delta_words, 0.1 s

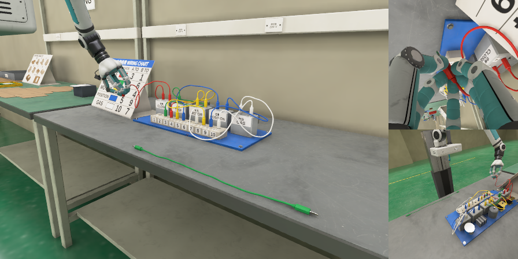R -299 162 1104, 55 83 -4, 83 -54 11, 13, tips 0 -24 144, 9 -4 147, 6 7 146, -6 8 146, -12 -5 147. Camera 302, 0 29 96, 100 -2 0

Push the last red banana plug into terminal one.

R right 50 up 6 near 12 tipaway 2 tipright 10 open 6t500520488i468512471m480472471r520472472l534512472
